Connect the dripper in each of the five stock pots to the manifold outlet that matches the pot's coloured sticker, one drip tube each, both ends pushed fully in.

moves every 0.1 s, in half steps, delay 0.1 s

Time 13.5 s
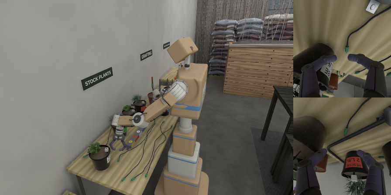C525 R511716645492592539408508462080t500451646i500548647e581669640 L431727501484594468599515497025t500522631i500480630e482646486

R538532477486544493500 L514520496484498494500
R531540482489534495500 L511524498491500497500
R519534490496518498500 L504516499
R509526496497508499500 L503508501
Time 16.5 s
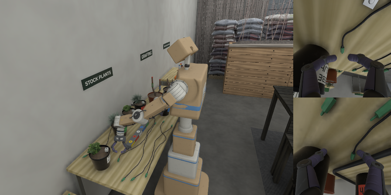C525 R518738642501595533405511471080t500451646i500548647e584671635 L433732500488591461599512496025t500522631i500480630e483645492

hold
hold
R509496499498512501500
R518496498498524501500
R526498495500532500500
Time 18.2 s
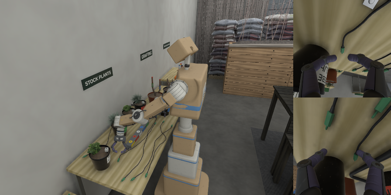C525 R525738640511595530401510504068t500457643i500541643e585672633 L433732500488591461599512496025t500522631i500480630e483645492

R503470501t500511489i500488490
R501466502t500508494i500489495
R498466501502500503500i500490499
R487478499504498509500t500503499i500495500
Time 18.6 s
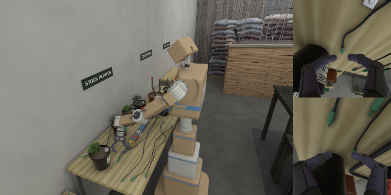C525 R525732640511595530401510504039t500471631i500527631e586672634 L433732500488591461599512496025t500522631i500480630e483645492

R477490498506498513500t500504500i500496500
R470500498508498516500t500505500
R473502499508498516500t500505500i500498499
R480502499506498513500t500507498i500493497
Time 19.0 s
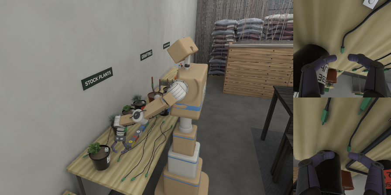C525 R520730640503594534400502503030t500475630i500522631e584671637 L433732500488591461599512496025t500522631i500480630e483645492

R489500498503498508500t500500499i500497499
R497498499501498504500t500502498i500492497
Rt500499501i500503501
Ri500504502
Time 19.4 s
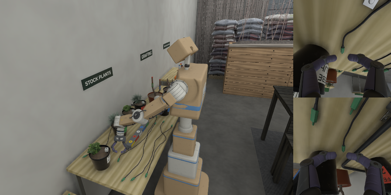C525 R517731639496593537400495502020t500479628i500516628e584670639 L433732500488591461599512496025t500522631i500480630e483645492

hold
R501502502 L504500499
R497520507500498500500 L504516495498508501500
R494538516500494500500 L505534489499514503500
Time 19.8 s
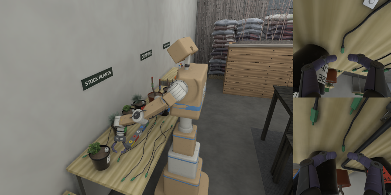C525 R516732640496593537400495501025t500479630i500520631e583670638 L433732500488591461599512496025t500522631i500480630e483646492

R493546522 L502544482501512502500
R495544522 L497542478
R500530514 L495526484500502500500
R502516506 L499512496
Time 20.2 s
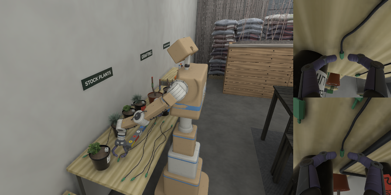C525 R515741644495593537400495499025t500479630i500521631e582670637 L432742496485591462599512489025t500522631i500480630e484648493

R503508501 L502506499
R502504499 L504504499
hold
R502498499
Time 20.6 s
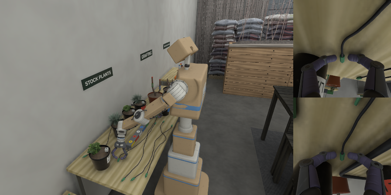C525 R515744644495593537400495499025t500479630i500521631e582670637 L432744496485591462599512489025t500522631i500480630e485648495

hold
hold
R503500501 L504498499
R503504501 L504500499
L504500499
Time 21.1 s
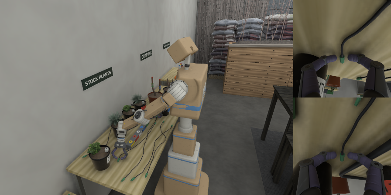C525 R515744644495593537400495499025t500479630i500521631e582670637 L432744496485591462599512489025t500521630i500480630e485648495

hold
hold
R502500499
R502502499
R502502499
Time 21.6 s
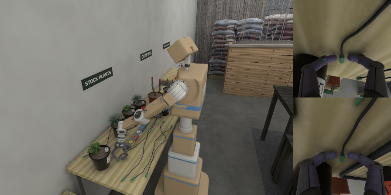C525 R515745644495593537400495499025t500479629i500521631e582670637 L432744496485591462599512489025t500521630i500480630e485648496

Rt500500501
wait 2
R501500504t500504501i500495500 Lt500495500i500505500
R500502507 L504500499
Rt500504501i500495500
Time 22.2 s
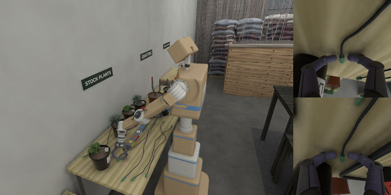C525 R515745645495593537400495499021t500481629i500519631e581670637 L432744496485591462599512489020t500519629i500482630e485648496

Ri500495500 Lt500498501i500505500
Rt500502501i500495500 Lt500498501i500505500
Rt500497501i500495500 Lt500498501i500505500
Ri500495500 Lt500497501i500505500
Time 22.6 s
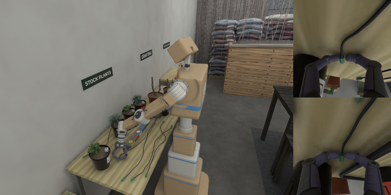C525 R515745645495593537400495499013t500484629i500513631e581670637 L432744496485591462599512489012t500515629i500486630e485648496

Ri500495500 Lt500500501i500499500
Ri500495500 Lt500499499i500504497
R506500501t500502501i500498499 Lt500496497i500510494
Rt500506499i500494496 Lt500493496i500514492
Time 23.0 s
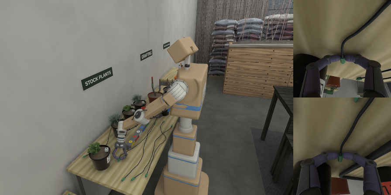C525 R514745645495593537400495499010t500482629i500509631e581670637 L432744496485591462599512489009t500514629i500488630e485648496

Rt500509497i500489493 L504498499i500512493
Rt500508496i500488492 Lt500492496i500513493
Rt500509496i500486492
Rt500510496i500484490 L503496501t500490495i500515492
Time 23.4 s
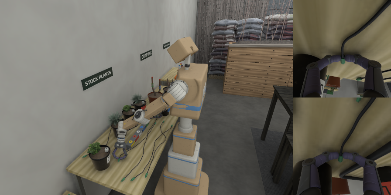C525 R515745645495593537400495499007t500485629i500508630e582670637 L432744496485591462599512489007t500514629i500490629e485648496

R502490499t500514493i500479485 L504488502501500502500t500487492i500520487
R504480495498500504500t500514492i500478484 L504478509504500502500t500486492i500521486
R509468485492504513500t500513493i500479486 L500464533513498506500i500520487
R516462473484508520500t500509495i500484490 L495456561527496508500t500488493i500518489
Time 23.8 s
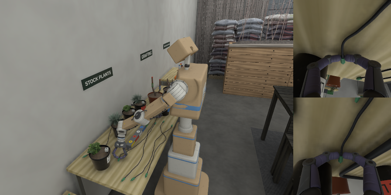C525 R515743644493593536400493499006t500486629i500508630e585671638 L432742498483592464598513489007t500513629i500490630e485648491

R526470466477512530500t500507497i500487493 L493460584538494511500t500490494i500515491
R531478463469514537500t500509496i500485491 L493468598547492512500t500489493i500518489
R537478461462516540500t500511494i500483489 L499470608552492514500i500517490e511512476
R537472466462518540500t500512493i500481487 L506474604551492512500i500518489
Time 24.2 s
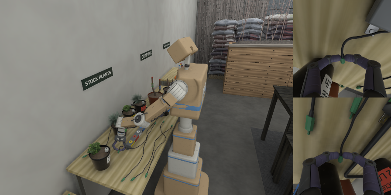C525 R519737637474595518405472512006t500485630i500508631e605674627 L430735517476597490597524499007t500513630i500490630e486650484

R541468478464518536500t500513492i500479485e555498351 L517480594547492510500t500487492i500519487
R539468486467516529500t500515491i500477483e509492372 L524484587544492509500t500486491i500521485
R541466492466514525500e488496434 L531486583543494507500t500485490i500523484
R540460495462514523500e499500510 L538488580542494506500
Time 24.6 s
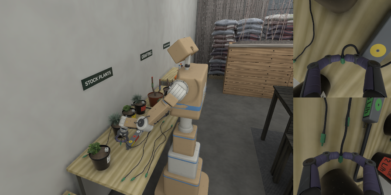C525 R526730631453588499416456533006t500486630i500508631e611673602 L433731537470593520595528514007t500513630i500490630e492656480

R540456500459512522500e530500567 L546488577542492506500t500486491i500521485
R541444511454512521500e558490603 L556484581544492505500t500487492i500520487
R544430519448512520500e576476620 L563482585545492504500t500486491i500522486
R546420530446512519500e582458621 L568476592545492504500t500484490i500523484
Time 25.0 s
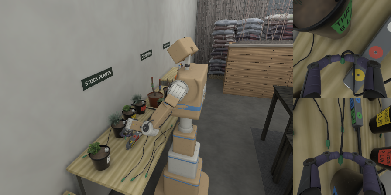C525 R533721631440578483427455551005t500486630i500508631e618672612 L442729551466584542593525525007t500513630i500490631e499661476

R540416536444512517500e577446610 L573482581544490502500i500523483
R535416546446512516500e568438599 L572480577543490500500i500524483
R533418557449514514500e558432591 L572478577543492500500t500484489
R530426571453516512500e548428583 L572476577540492500500
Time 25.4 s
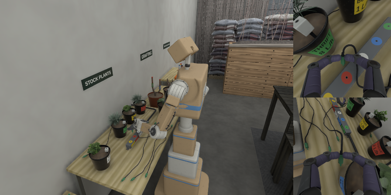C525 R542702639428557461439473574005t500486630i500508631e638658639 L458724573461564566591514539006t500513631i500490631e515670478

R527436581457516511500e530436571 L570476574538492499500
R521454582465516509500 L566484567533492500500
R515470574470514505500 L556492556529492500500t500485489i500522484
R508488548481510503500 L536502533519494500500t500488492i500517489
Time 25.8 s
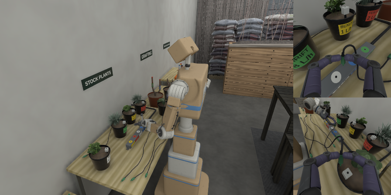C525 R548690655420540456449493586005t500486630i500508631e641648650 L472720588458546578588502547006t500513631i500491631e527674485

R504504521t500511492i500481486 L519508514510498501500t500492495i500512493
R501506504498502501500t500509494i500483489 L507508503
Rt500506496i500488493
hold
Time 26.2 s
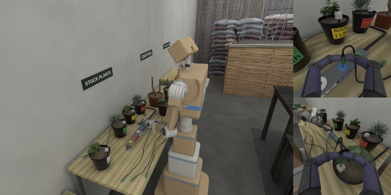C525 R548691660418536456452499588006t500486630i500508631e640648652 L475721592456541580588499548006t500513631i500491631e529674487

hold
hold
hold
R501498494 L497498495
